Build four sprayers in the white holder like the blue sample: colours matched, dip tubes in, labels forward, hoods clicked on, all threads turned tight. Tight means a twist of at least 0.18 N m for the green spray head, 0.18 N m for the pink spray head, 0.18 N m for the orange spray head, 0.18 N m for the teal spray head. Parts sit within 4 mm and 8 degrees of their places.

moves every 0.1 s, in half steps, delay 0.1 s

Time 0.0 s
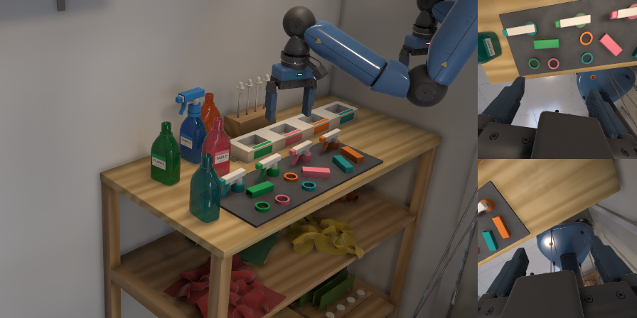C527 R645648693500600500589500545094e709610649 L545648606500600500589500545094e618615586

hold
B500502501
B501508504
B502516508
B503524512
B504531516
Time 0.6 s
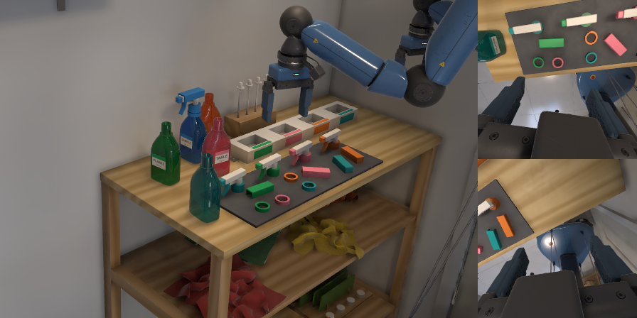C527 R638648690499600500588501547094e701610647 L540647601499600500588501547094e612615582

B505537520
B505543523
B505548525
B506552527
B506555529
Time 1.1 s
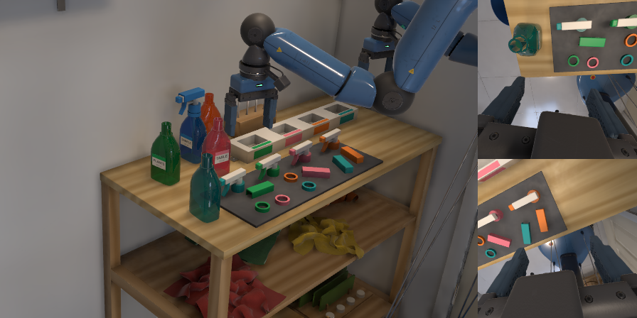C527 R605648675500600500584500555094e673610638 L515648577500600500584500555094e590615565

B506557530
B506557531
B507557531
B506556530
B506554528
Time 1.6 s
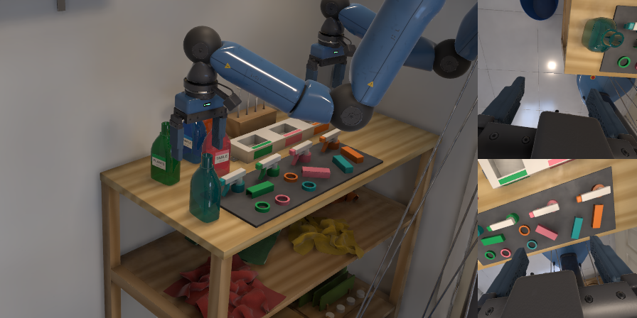C527 R565648650500600500577500564094e637610622 L487648543500600500577500564094e563615540

B506550526
B506546524
B505541522
B504535519
B503528515
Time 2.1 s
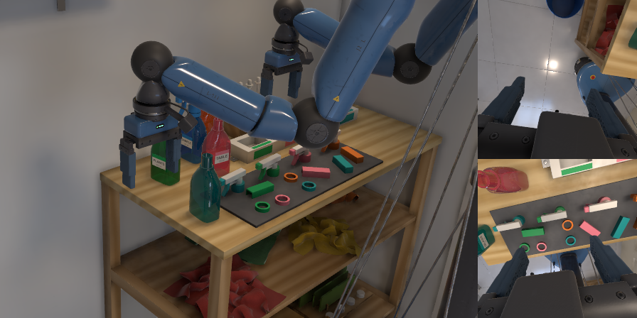C527 R537648629500600500571500571094e611610607 L469648514500600500571500571094e545615518

B502521511
B502513507
hold
hold
hold
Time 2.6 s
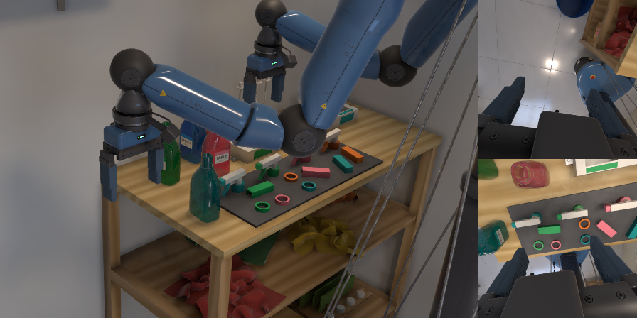C527 R530648623500600500569500572094e605610603 L465648507500600500569500572094e541615513

hold
hold
hold
B500500500
R500508500e500508500 L500508500e500508500
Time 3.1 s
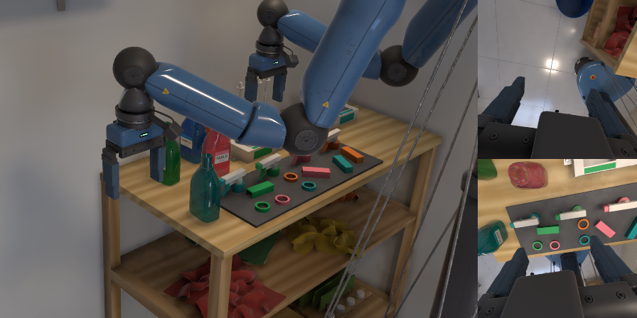C527 R530648623500600500569500572094e605610603 L465648507500600500569500572094e541615513

R502524502e500526500 L502522502e500526500
R504540502e500540500 L504538502e500540500
R502548500e502544500 L502548500e502544500
R498548500e502542500 L498550500e502542500
R498542498e500540500 L498542498e500540500
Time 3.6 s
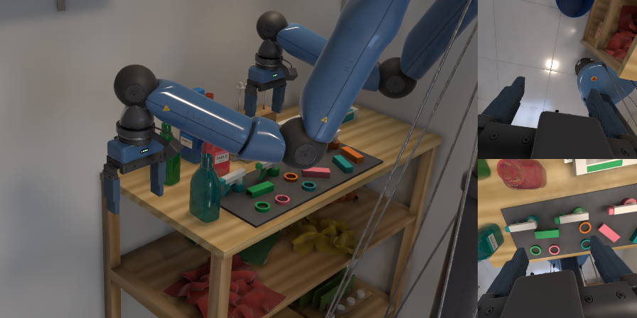C527 R531659624500600500569500572094e605619603 L465659508500600500569500572094e541624513

R500528498e498538500 L500528498e496538500
hold
hold
hold
hold
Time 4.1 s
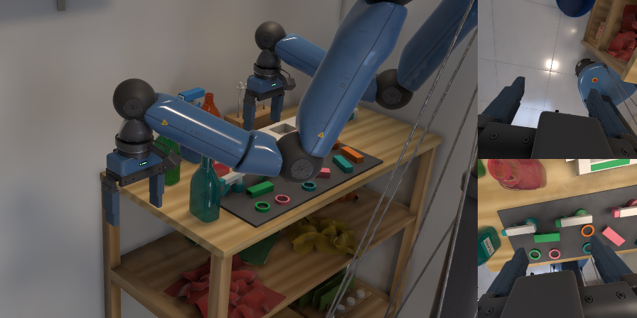C527 R531662623500600500569500572094e605624603 L465662507500600500569500572094e541629513

L500502500
R494500496500500500460
R480496474500496500460
R462492451500492500460
R443490429500488500500
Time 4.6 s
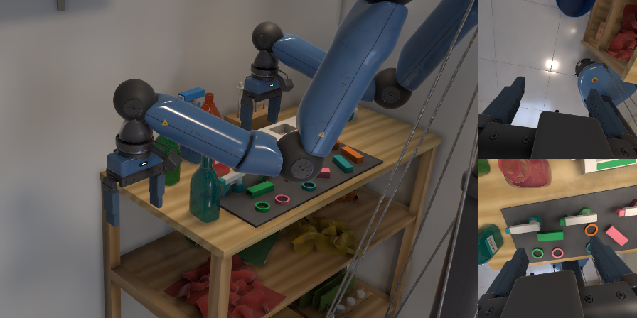C527 R525661616500600500566500575074e602623602 L465662508500600500569500572094e541629513

R433488412500486500469
R429486406500484500500
R429488408500484500500
R429492408500484502500
R433494412498486502500
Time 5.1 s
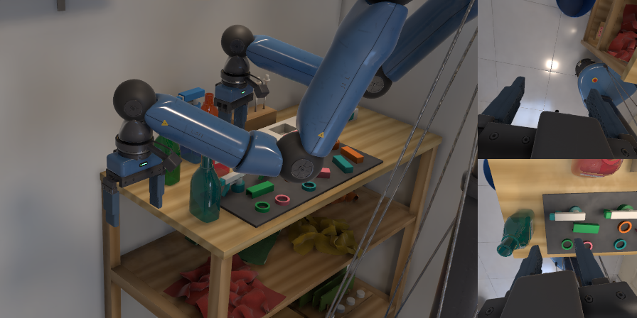C527 R507659593500600501555499583050e586612593 L465663507500600500569500572094e541629513

R444498427498488502500
R460502447500492502500
R480504472500496500500
hold
hold
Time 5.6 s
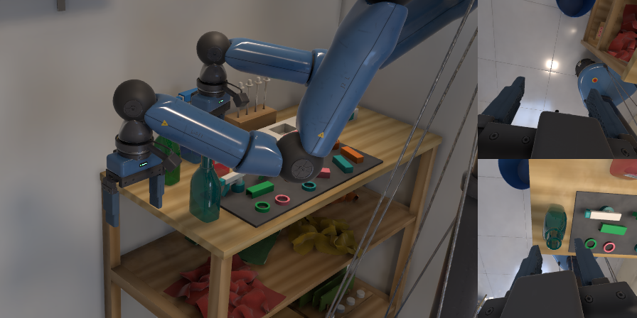C527 R498659581501600500550499587050e577604587 L465663507500600500569500572094e541629513

hold
hold
R496508494500498502500
R495518490
R497526492500498500500
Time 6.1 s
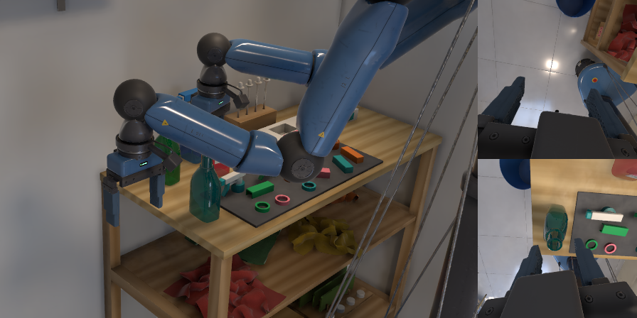C527 R497661580500600500549500587050e577604587 L465663507500600500569500572094e541629513

R498532498
R500536500
R500536500498500502471
R500522500
R502506500500500500500
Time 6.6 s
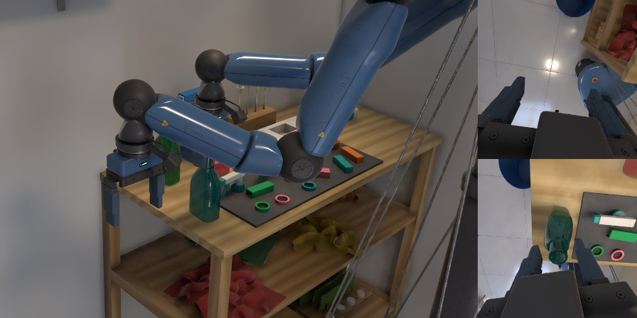C527 R497670580499600499549501587050e577603587 L465663508500600500569500572094e541629513

R500498500
hold
R500500500
R500494500
R504466504502502504500
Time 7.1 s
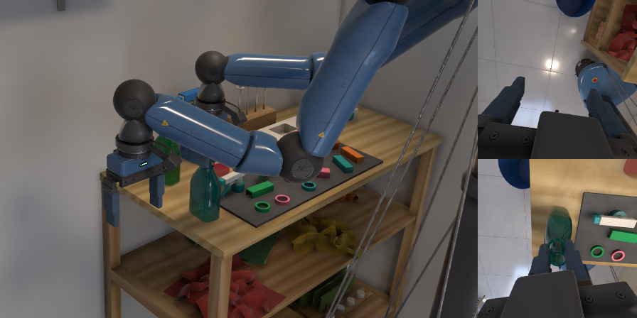C527 R497669580500600500549501587024e576603587 L465663507500600500569500572094e541629513

R509434511502504506496
R526420530501504508500
R544418554503506510500
R562436575503506510500
R571458594503508508500
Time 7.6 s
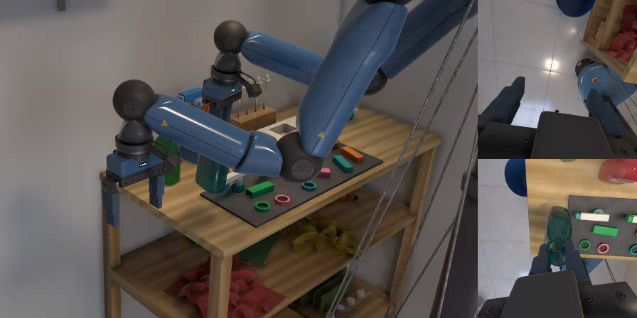C527 R505650590490600502552504585024e588614591 L465663507500600500569500572094e541629513

R574478604501508508500
R572490608502508506500
R569498612502508504500
R567504614502506502500
R565508614502506502500
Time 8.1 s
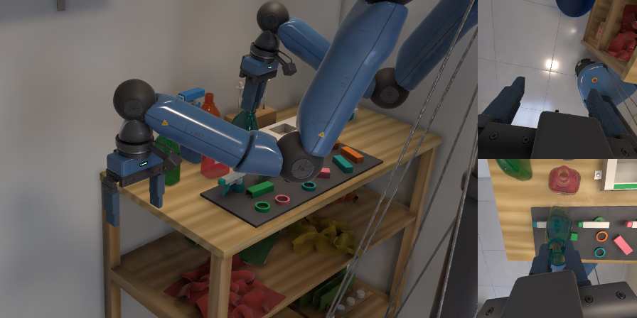C527 R525647620484599504558506581024e604624602 L465663508500600500569500572094e541629513

R563510615502508500500
R559508617502508498500
R555508619500508498500
R551506620500508498500
R549504620500506496500
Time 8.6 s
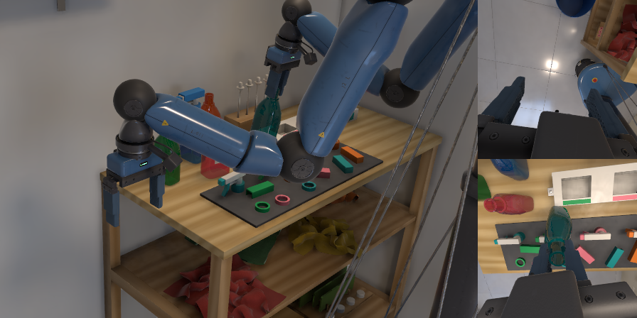C527 R542649655486599505564506577024e611625612 L465663508500600500569500572094e541629513

R549500620498506494500
R551500620498508494500
R555498619498508494500
R559498615497508492500
R565498614497508490500
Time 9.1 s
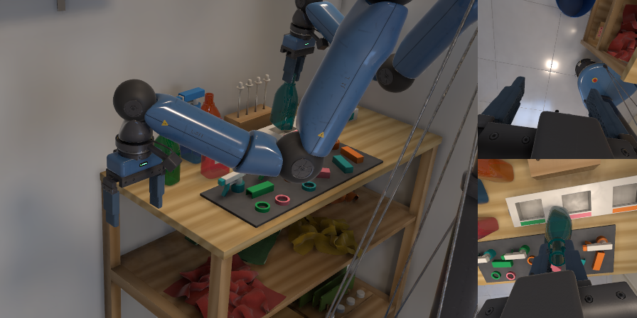C527 R557649688492600502569504572024e611619629 L465663508500600500569500572094e541629513

R567498610497506490500
R561496593497506490500
R550494572499506492500
R531496541
R511498513500500498500
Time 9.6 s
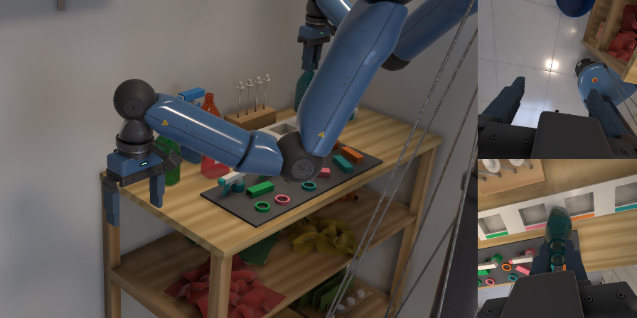C527 R570649707499600500573501569024e612612642 L465662508500600500569500572094e541629513

R500498500
hold
hold
hold
B501498500
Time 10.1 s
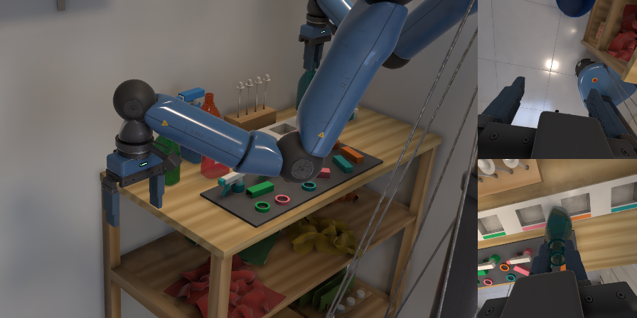C527 R570649707500600500572501569024e612612643 L465663508500600500569500572094e541629513

B507492500
B515482500
B521475500
B523472500
B521476499
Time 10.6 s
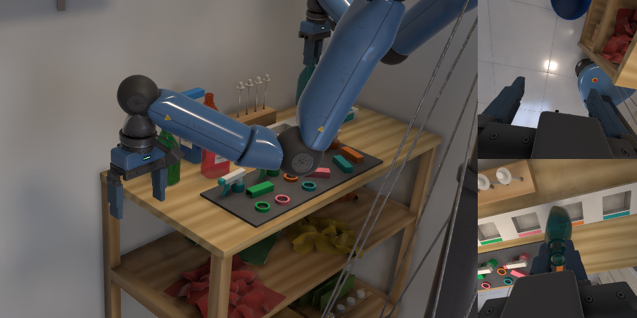C527 R571649719500600500572500569024e613612655 L466663520500600500569500572094e542629525

B514484499
hold
hold
hold
hold
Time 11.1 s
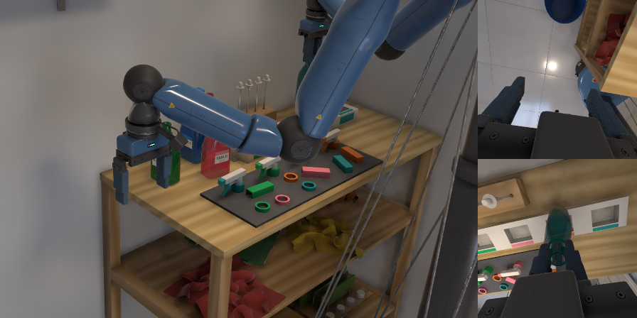C527 R571648723499600500572500569024e613612661 L466663524500600500569500572094e542629531

hold
hold
hold
hold
hold
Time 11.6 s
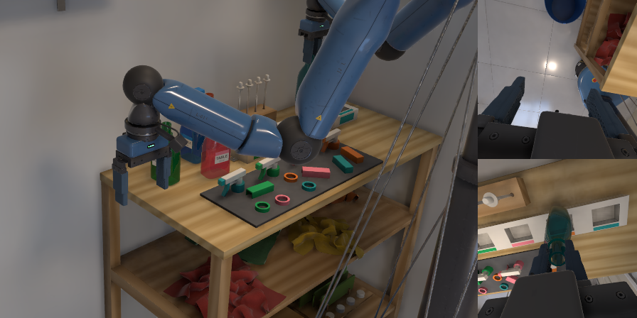C527 R571650726499600499572501569024e613612661 L466662527500600500569500572094e542629531

hold
R521500512500524500500
R547508534500550500500
R570512552500572500500
R584516559500590500500
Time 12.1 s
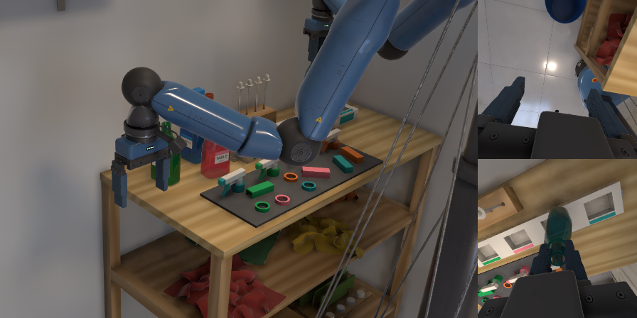C527 R580650731499600500591501541024e617611663 L466663525500600500569500572094e542629531

R590514559500598500500
R586514555502594498500
R571516544502578498500
R550516530500556500500
R525510516500530500500
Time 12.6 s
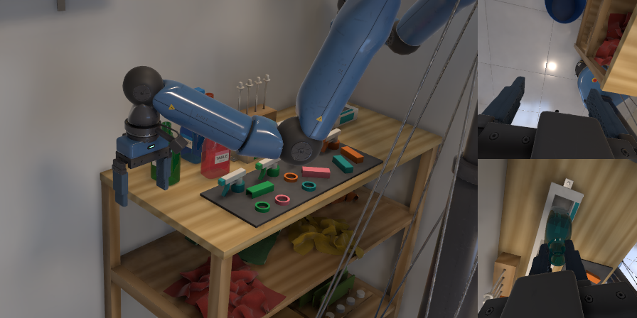C527 R601655745500600500593500463024e626609670 L466662525500600500569500572094e542629531

R507502507
hold
R500498498500500500500
R500502498
R502514500
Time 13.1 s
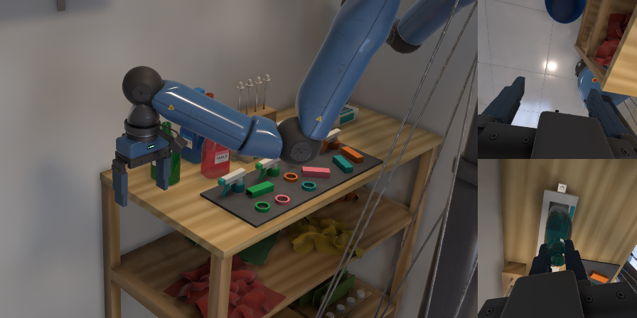C527 R602656745500600500592500461024e626609670 L466663526500600500569500572094e542629531

R504528504
R502540504
R500546502
R500540500
R500528498500502500510
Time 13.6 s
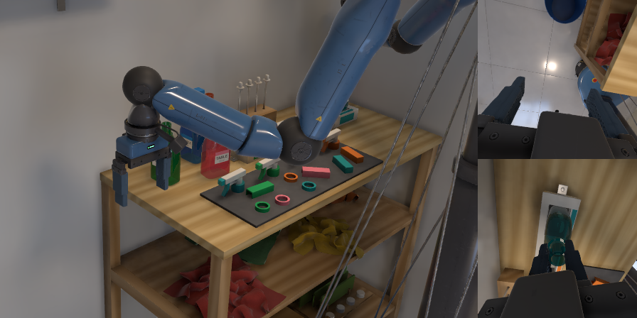C527 R602666746500600500592500461024e626609670 L466663526500600500569500572094e542629531

R500514498
hold
hold
R502494500 L500500506500500500460
R500466500 L499502532500504500460
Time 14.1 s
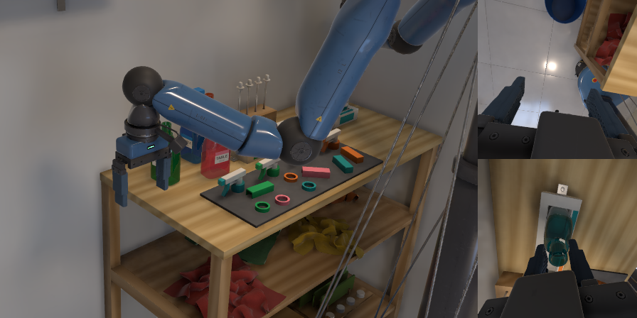C527 R602667746500600500592500461034e627609670 L466663527500600500569500572094e542629531

R498440494500498500500 L499506562500508502460
R489444465500496500500 L499506590500512502500
R480466428500494500522 L499502612500514502461
R472494397500494500500 L500498620502516500500
R466516379498492500500 L503494619502516500500
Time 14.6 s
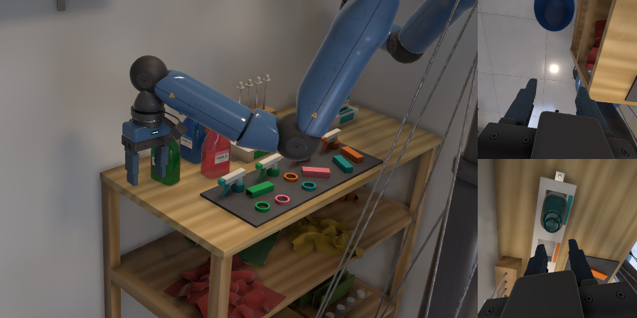C527 R598657732500600501593501464034e626617659 L466664552499600500577501564049e542629538

R462528371498490498500 L504490619502516500500
R462534369498490500500 L504486621502516500500
R464536371498492500500 L506484619500516500500
R464538371498492500500 L506484621500516500500
R464538373500492500500 L506486621502516498500
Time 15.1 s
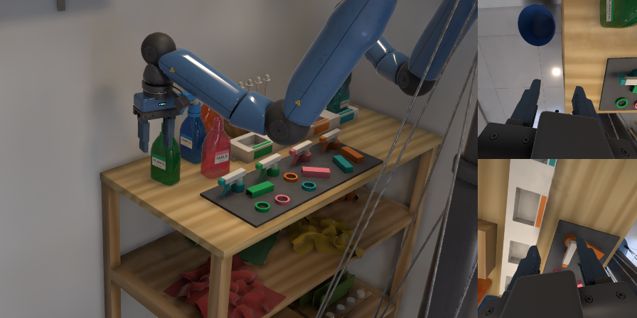C527 R588665697500600500596500472056e630629633 L468660585499600499586501551049e536625550

R464540373500490500500 L504488621502516498500
R464540371498490500500 L504490619502516500500
R464540371498492500500 L505494615502514500500
R464540373498492502500 L504500597500512500500
R464542373498490502500 L502504572500510500500
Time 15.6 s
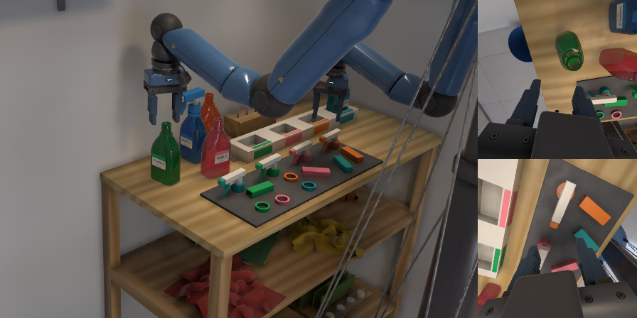C527 R578676663500600501598500480056e640633615 L469659616500600500592500539049e530617567

R466542373498490500500 L501502538
R464542373498492500500 L501500512502502500500
R464544373500492502500
R466546377500492502500
R472546395498492500500
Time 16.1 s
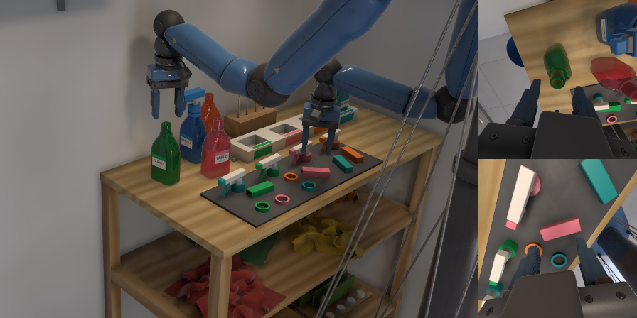C527 R568689626501600501599500489056e646634610 L469659621500600500593500536049e529615569

R478540422498494500500
R487524457
hold
R500502498498500502500
hold
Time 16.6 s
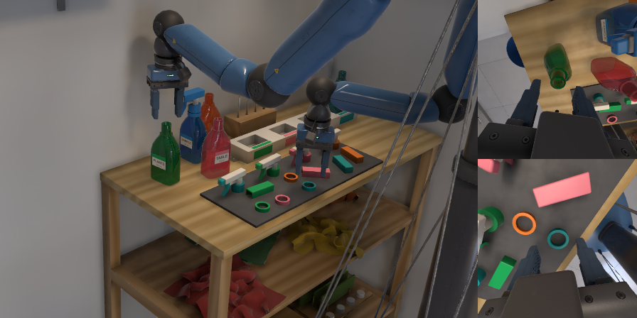C527 R565693619500600500600500491056e645634611 L469659621500600500593500536049e529615569

hold
hold
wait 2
L500498502
hold
hold
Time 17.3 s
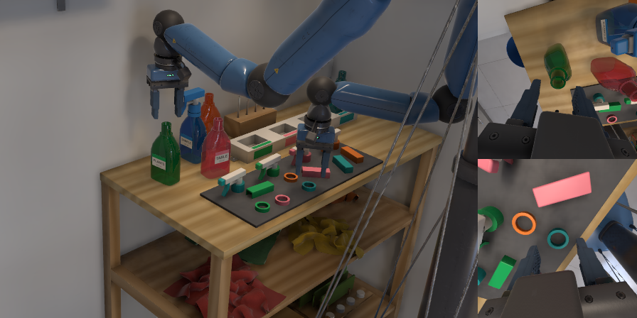C527 R565693619500600500600500491056e645634611 L469659621500600500593500536049e529615569

hold
R502520500 L500524500
R502542500 L500548502
R500546500500498500500 L502550502500500498500
R500538500500498500477 L500538502500500500471
R500522500 L500522500
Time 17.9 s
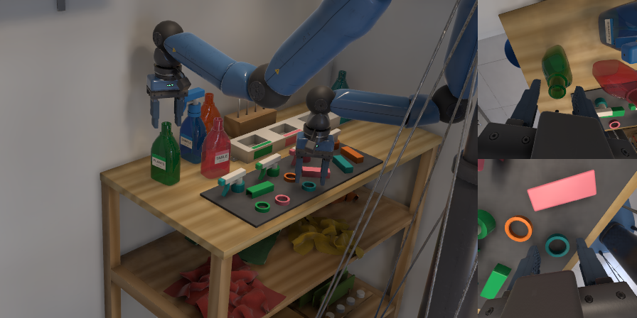C527 R566701619500600500600500492056e644634611 L469668621501600500593499536049e529615569

hold
hold
L500498500
hold
hold
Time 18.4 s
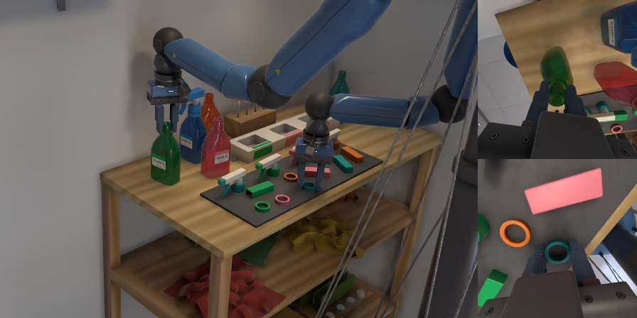C527 R566703619500600500600500492037e644634611 L469670621500600500593500536025e529615569

R500500500500500500495
R500494500 L502494498502498500495
R503468508 L513472493506490502500
R508440521 L527448484510482505500
R516432549 L551440470513474507500
R522438576 L573442460517468507500
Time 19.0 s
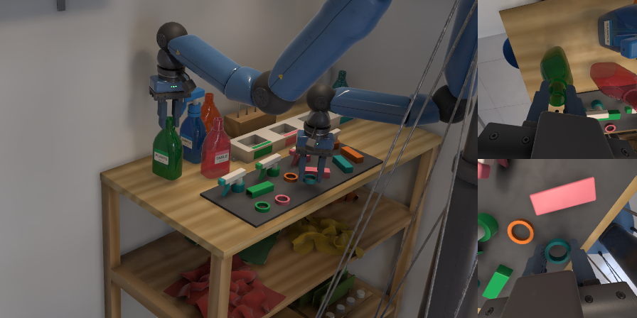C527 R567692624500600500600500492037e646634610 L475660618496600507588500548025e536621563

R528446597 L592450455518464505500
R531452611 L604456456516460503500
R533456619 L613466465516458499500
R532460621 L620474478514460497500
R532462621 L622482500510460495500
